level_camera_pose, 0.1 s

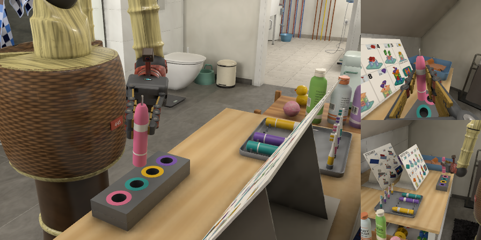R -75 280 640, 0 14 -99, -100 -9 -1, 26. Base. Camera 1262, 0 39 92, 100 0 0
R481570410500514401400491499026 B500500500

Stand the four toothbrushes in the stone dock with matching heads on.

R471571403493502400400497507015
